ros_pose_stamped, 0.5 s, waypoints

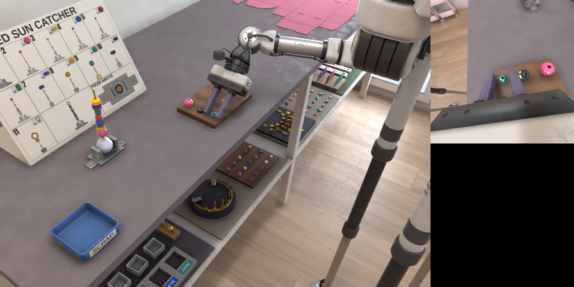R 579 -189 34, 33 67 -67, 89 -45 0, 30. Camera 448 711 696, 10 -75 -65, -99 -16 3
pose: {position: {x: 0.5788, y: -0.1886, z: 0.0338}, orientation: {x: -0.778, y: -0.478, z: -0.346, w: 0.215}}
gripper: {position: 0.0301}

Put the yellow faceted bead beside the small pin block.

pose: {position: {x: 0.5976, y: -0.1787, z: 0.0829}, orientation: {x: -0.778, y: -0.478, z: -0.345, w: 0.215}}
